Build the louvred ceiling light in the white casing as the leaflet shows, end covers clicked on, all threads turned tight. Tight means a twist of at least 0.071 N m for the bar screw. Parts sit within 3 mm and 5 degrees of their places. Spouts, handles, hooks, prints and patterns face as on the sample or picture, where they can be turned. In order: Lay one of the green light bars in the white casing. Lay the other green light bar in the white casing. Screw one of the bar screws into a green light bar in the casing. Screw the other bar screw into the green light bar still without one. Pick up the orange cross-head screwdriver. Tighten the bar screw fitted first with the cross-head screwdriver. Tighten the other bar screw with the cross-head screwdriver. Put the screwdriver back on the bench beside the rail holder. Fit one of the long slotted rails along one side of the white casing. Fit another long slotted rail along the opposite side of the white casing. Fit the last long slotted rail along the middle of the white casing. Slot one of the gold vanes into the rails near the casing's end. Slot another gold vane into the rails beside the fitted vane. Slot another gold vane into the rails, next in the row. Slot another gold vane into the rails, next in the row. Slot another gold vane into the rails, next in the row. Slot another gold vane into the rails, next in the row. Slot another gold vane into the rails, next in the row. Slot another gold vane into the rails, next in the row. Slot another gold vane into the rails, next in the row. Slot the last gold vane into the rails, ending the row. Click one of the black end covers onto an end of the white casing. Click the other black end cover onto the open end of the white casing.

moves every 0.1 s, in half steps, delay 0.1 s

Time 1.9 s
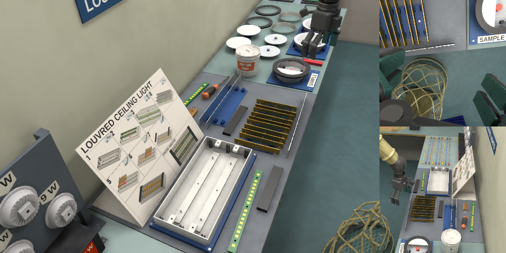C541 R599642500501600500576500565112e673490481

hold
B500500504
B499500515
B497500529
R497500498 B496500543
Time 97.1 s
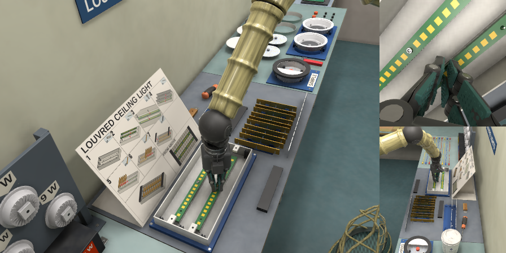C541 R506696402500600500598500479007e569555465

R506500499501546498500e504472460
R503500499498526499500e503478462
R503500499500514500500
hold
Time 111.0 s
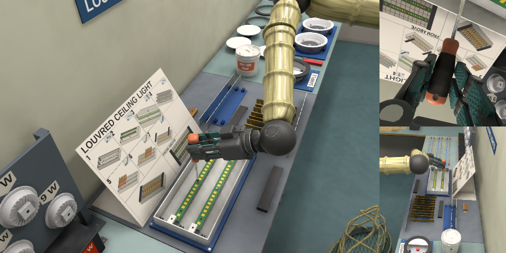C541 R492660405416540537461502408032e569593494

R497508501494510501500
hold
hold
R497508501496496502500
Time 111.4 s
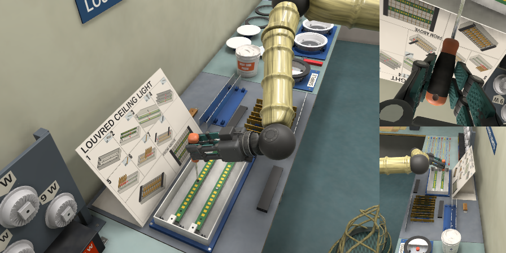C541 R492660405416540538459502409032e568594493

R497508501496486502500
R497508501497486501500
hold
R497496498
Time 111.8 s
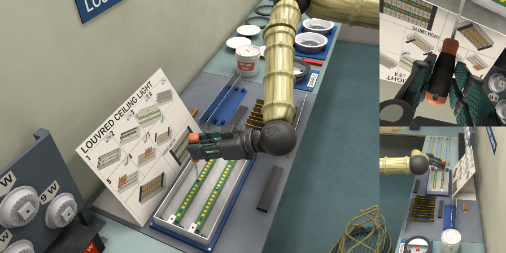C541 R492660406414540532466501406032e570593497

R498484499499496502500
R507476500496476502500
R519480500498454503500
R523488500500440500500
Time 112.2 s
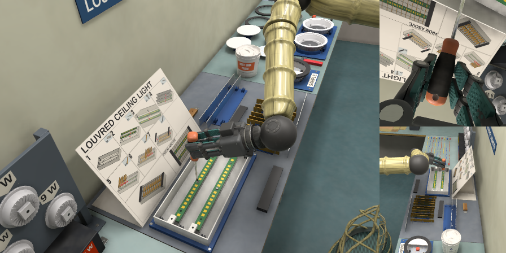C541 R494656406410539516482499402032e575589505

R524496499500434500500
R526498495500430500500
R528498496500428500500e579480589
R526498500500428500500
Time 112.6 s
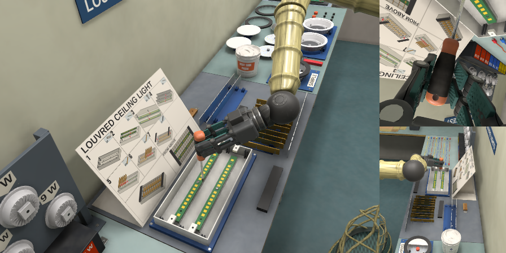C541 R498656405411540477525499403032e590585525

R524500499502428501500
R523498498502428501500
R523498500500428500500
R522498499500430500500
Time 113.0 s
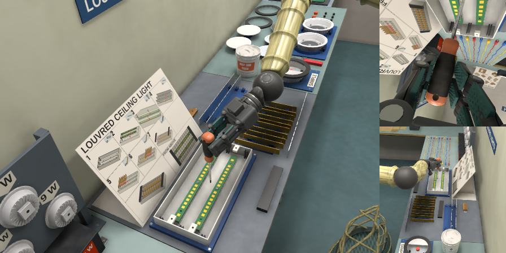C541 R503656404435539435570500429032e602585536

R521500497500430500500
R521500497500430500500
R518500497502430501500
R517498496502434501500e458516465
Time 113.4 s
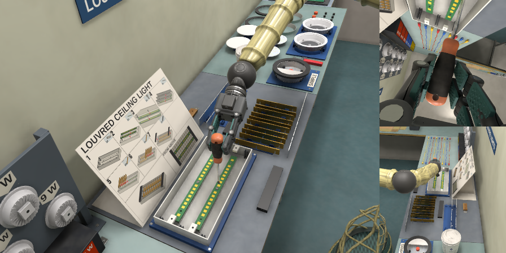C541 R508656404481539410598500480032e600588534

R516498493500440500500e454520460
R512500496500456500500e463512465
R508500495500474500500e474506474
R505498496500486500500e487506487
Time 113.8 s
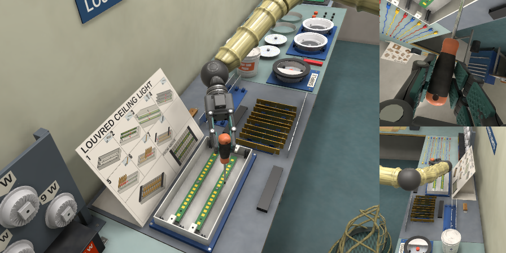C541 R511656403510539409599500511032e592590527

hold
hold
hold
hold
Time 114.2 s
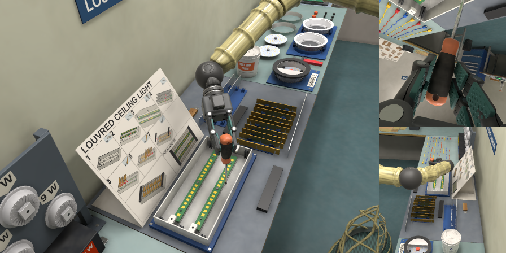C541 R511656403514539409599500515032e591591527

hold
R502500501
R501500503
hold
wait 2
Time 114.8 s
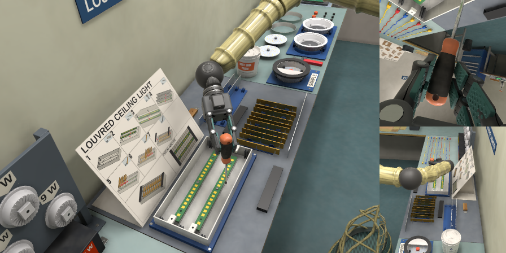C541 R511656403514539409599500515032e592591527

R489502498
R478504498
R468506499
R466508498
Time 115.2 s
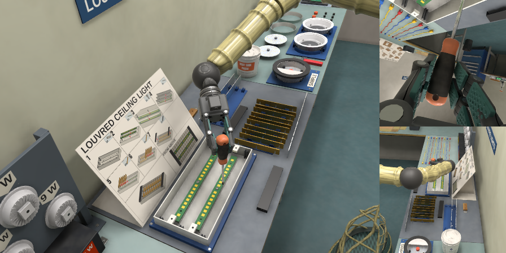C541 R507657403514539409599500515032e589592525

R479512496
R493516493
R500516496
R500512500500504500500
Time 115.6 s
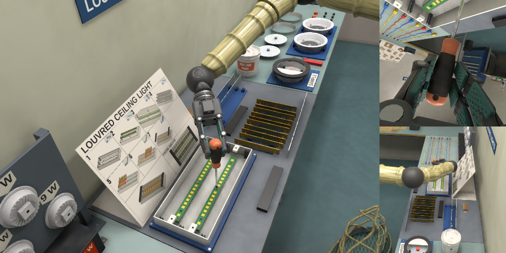C541 R504659402514539409599500515032e587594522

R500512500500512500500
R501512498500522500500
R504512498502530501500e529500532
R504510498502534501500e533498534
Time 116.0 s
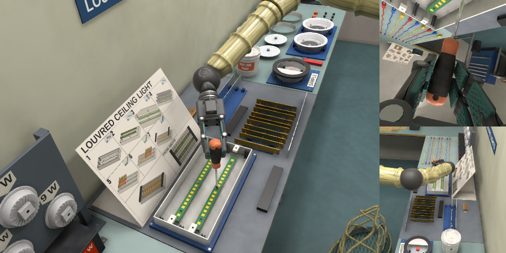C541 R505660402500539408600500500032e591593527

R503510499501536498500e530496531
R502510501501538498500
R503510499501538498500
R503510502501538498500
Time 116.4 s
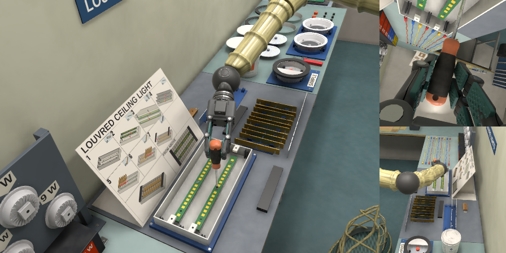C541 R505660402475538411596501473032e598592534

R503510502501538498500
R502508501502538497500
R503508499502538497500
R503508499502540497500
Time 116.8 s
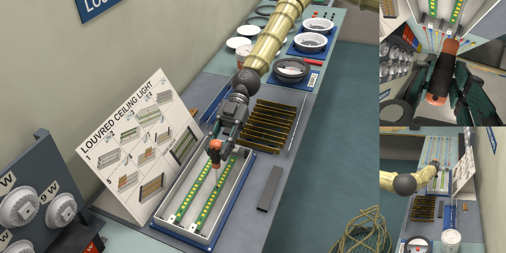C541 R506660402449538423584501445032e601591536

R503510499500540496500
R502510501500540496500
R502510501500540496500
R501510498500540496500e478494482
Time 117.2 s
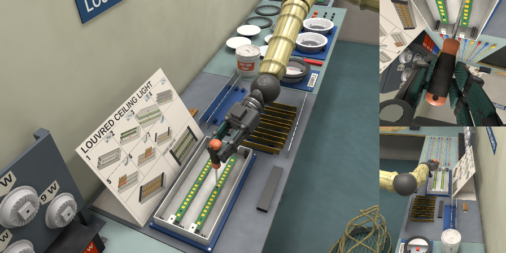C541 R507660401432538438568501426032e600592535

R501510498500540496500e473496476
R501510498499540497500e469504471
R500510500499540497500e465510466
R500510500498542496500
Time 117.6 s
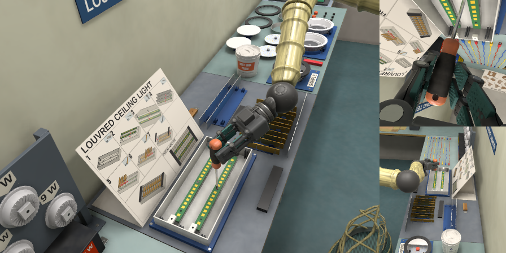C541 R507660401418539458546501411032e594591530

R500510500498542499500
R499510497498542499500
R498510499498542499500
R498510499498542499500
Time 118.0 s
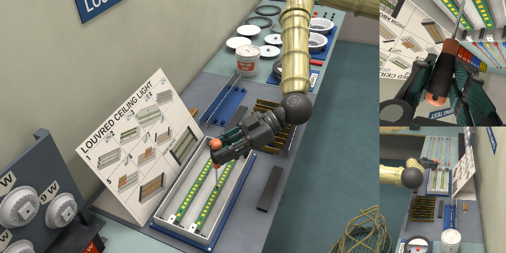C541 R508660400409539486516501401032e586594521

R498510499498542499500
R497510498497544501500
R496510500497544501500
R496510500497544501500
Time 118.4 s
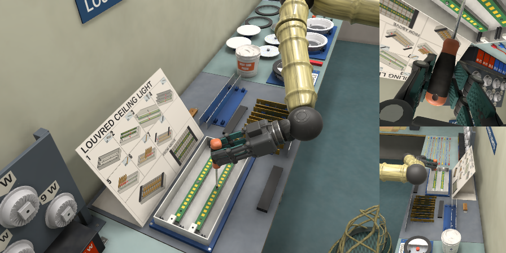C541 R508660400409540508492501400032e577598509

R497510501497544501500
R497510498499544502500
R496510500499540502500
R497510501499534502500
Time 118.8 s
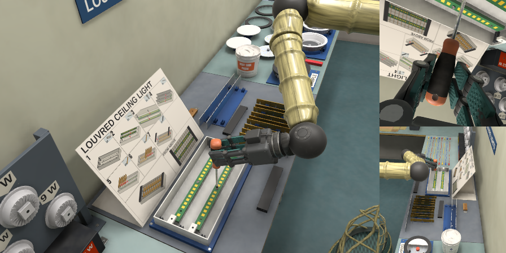C541 R507660399415540534464501407032e569603496

R498510503498522503500
R496510502
hold
hold
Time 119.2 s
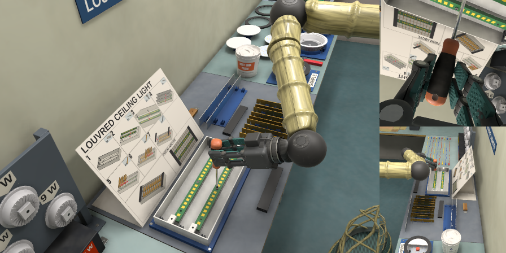C541 R508660399416540537460501408032e568605493

R496510502499496502500
R497510505499486502500
R498510503499486502500
R496508502
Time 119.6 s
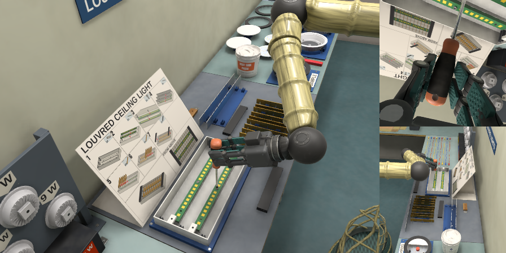C541 R508660399413539531467500406032e570604497

R496500500
R496490502
R498480503
R500476500
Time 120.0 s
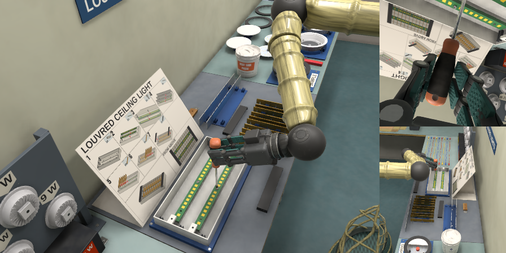C541 R507658400413539531467500406032e570602498

R501486498
hold
hold
R500486500
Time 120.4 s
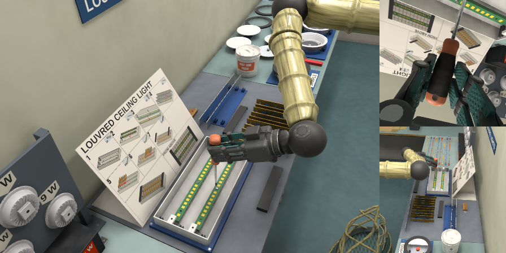C541 R507656399413539531467500406032e570601498

R502470501
R502448513499496494500
R500438531497492489500e532442548
R497454562494482480500e561406580
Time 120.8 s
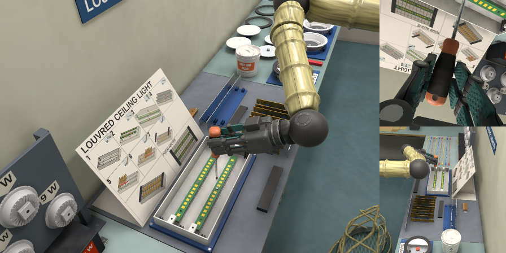C541 R507646403414543528469500405032e574593503

R496480589493474470500e592386606
R498498605492470464500e611414621
R501508609493468462500
R498514609495468462500
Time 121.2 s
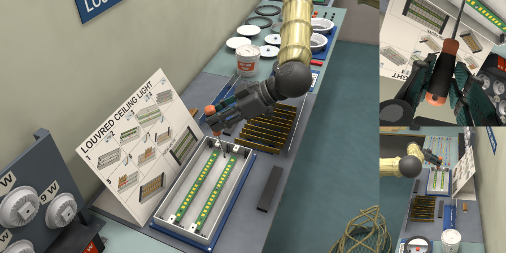C541 R506645423423564508490500400032e595576527

R498518609500468462500
R498518609502468463500e585488564
R499520608502470463500e570496550
R497526607503470464500e554502538
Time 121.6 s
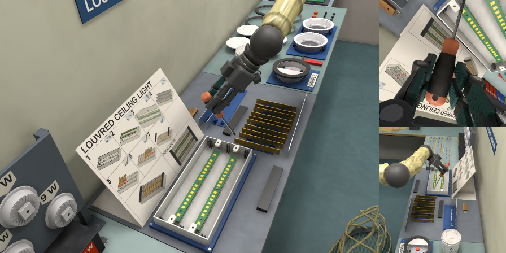C541 R506649447444583492514500401032e614574542

R497530604508470465500e533504523
R497530604511470467500e522514518
R498530602513472468500
R499536603514472466500
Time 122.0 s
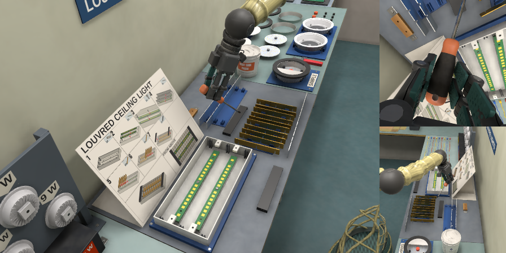C541 R505657473472595488538500407032e620576547

R498538602516470467500
R498542602517470468500
R499542600521472470500
R497544599522472472500
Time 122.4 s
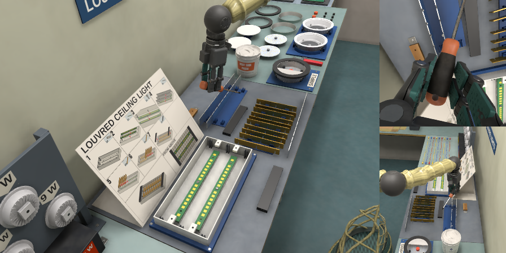C541 R505666496496600496557499418032e616579545

R496548597524472473500
R496550597525472475500
R496552597526472476500e464520478
R497556595525474478500e464524478
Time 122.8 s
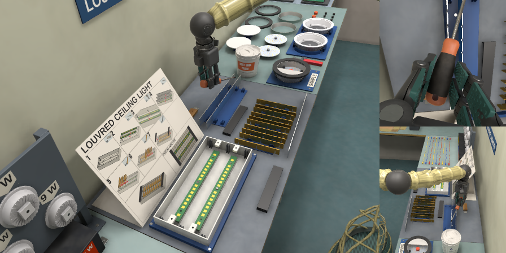C541 R504675514512599511571499430032e609583541

R497562588524476480500e463528477
R498570564521482485500
R498574537515488491500
R498558515
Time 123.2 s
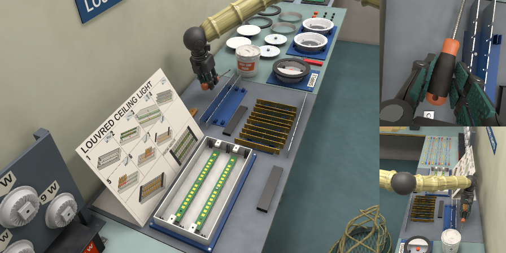C541 R504692529521594526580499441032e602590537

R501540506504498500500
R503522499
R501516498
R498512496
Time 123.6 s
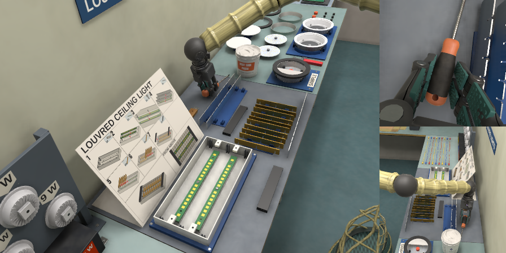C541 R504697530520594527581500441032e601593536

R498512496501500498512
R500506500
hold
hold
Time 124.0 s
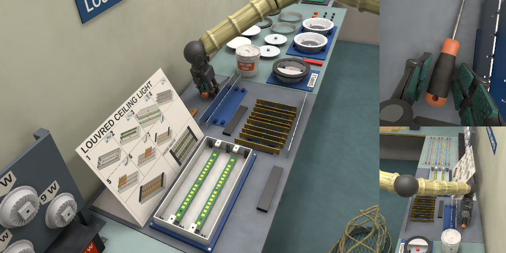C541 R504699530521594527581499441044e600594536

R501498498
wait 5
R499498497
hold
hold
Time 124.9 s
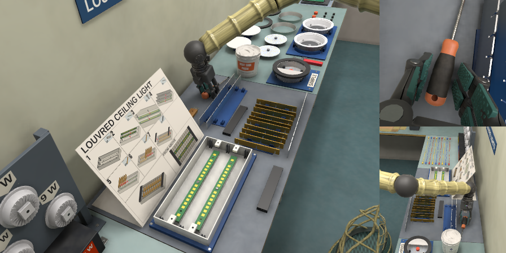C541 R504699529521594527581499441044e600594536

R500500500
hold
R500494500
R501482498
R501462498
R501440498
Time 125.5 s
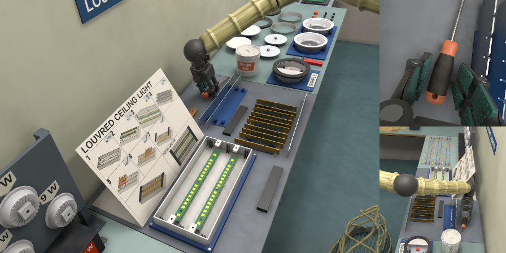C541 R504695530521594527581500441044e601591536

R505432492495498504500
R517436480488494509500
R527450472480490513491
R529464464476488516500
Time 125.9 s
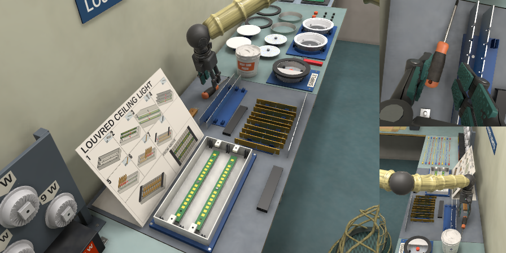C541 R507681526513597520583500444043e610584542

R530472462473490516487
R529476464474490515500
R526482474479492511500
R518488483484494507500
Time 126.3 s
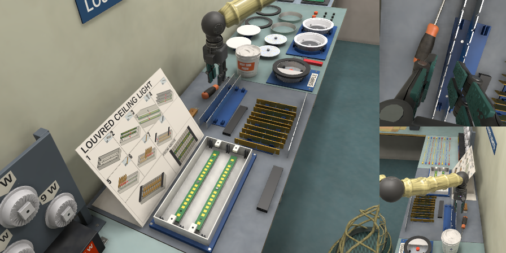C541 R513676519502600504587500451030e623584550

R509494489491496504500
hold
hold
hold
R501500498500500500486
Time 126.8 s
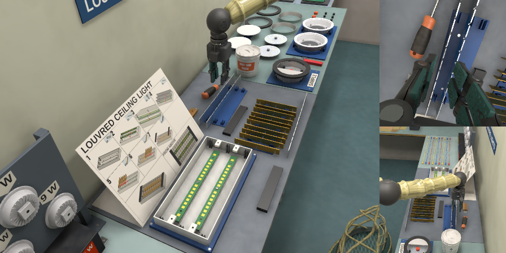C541 R514675518500600500588500452030e626585552

hold
hold
hold
R498504496
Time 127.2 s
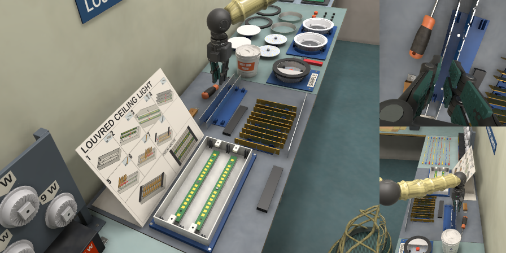C541 R514675518500600500588500452016e626585552

R496514495
R495534492
R494554487e482532496
R496560488e482534496
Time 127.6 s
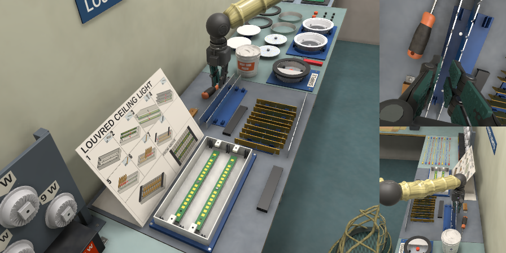C541 R513684515501600500588500452016e623588551

R497554493
R499540497
R501530498
R500518500
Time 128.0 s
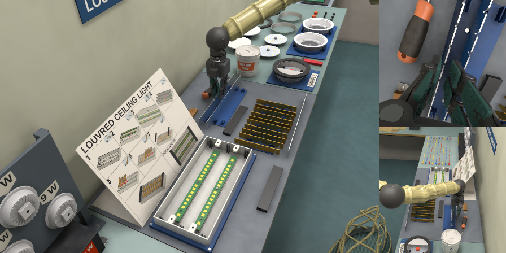C541 R513692515500600500588500452016e621593551

R500508500
R499502497500498500500
R499500497500498500484
R501498498500500500500
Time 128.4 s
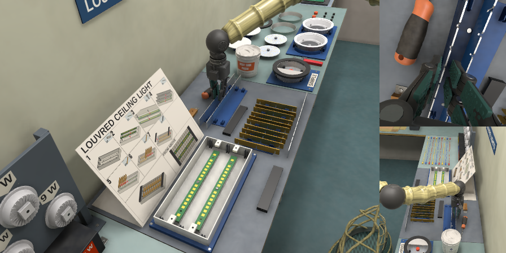C541 R513693515500600500588500453013e621593550

hold
hold
R500496500
R500484500
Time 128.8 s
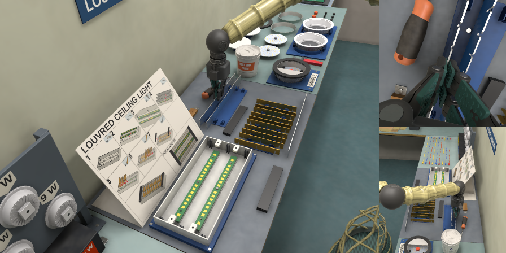C541 R513693515500600500588500453002e621593551

R500466500
R501442498
R506424494
R526434476
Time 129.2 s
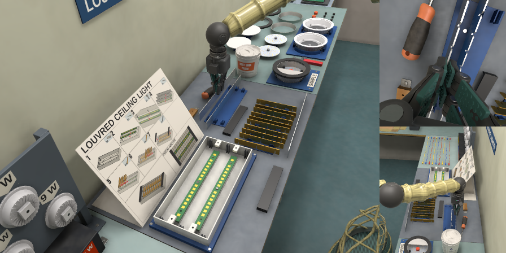C541 R514682515500600500588500453002e623588551

R547454454
R538478427
R512492404
R483500395e446496469
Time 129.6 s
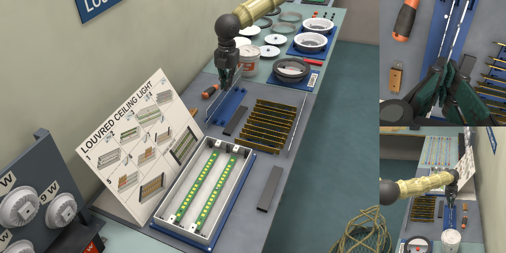C541 R520676500500600500588500453002e625583551

R463500397e433502461
R459500399498498499500
R458500401
R456498400
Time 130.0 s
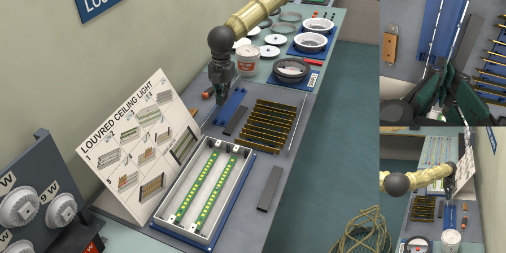C541 R511676476501600500589499454002e609583541

R456496397
R456498397
R456500400501498503500
R458500401e435508434
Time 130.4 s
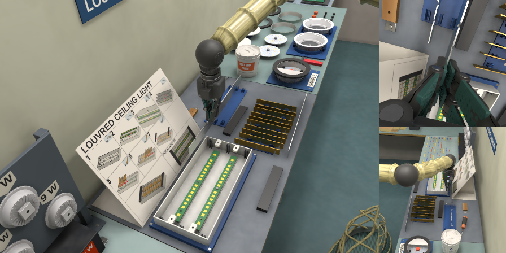C541 R501676454500600500589500454002e593582527

R458498401
R458498401
R458498401
R458498401500498500500
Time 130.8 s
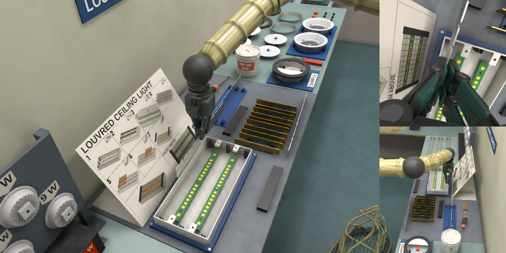C541 R493676434500600500589500454002e580584511

R459498404
R459500406
R463504416
R475512442
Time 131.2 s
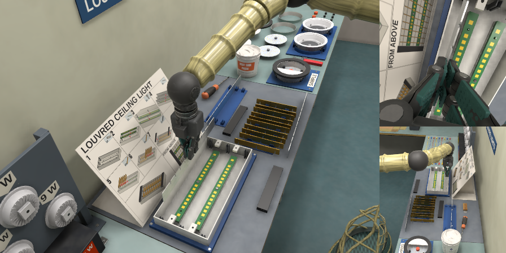C541 R484677412501600500589499455002e569586493

R487520471
R496514491
hold
hold
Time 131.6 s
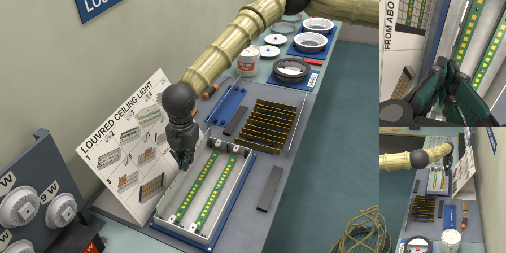C541 R483679410500600500589500455002e567588490

hold
hold
R501500503
R501500506
hold
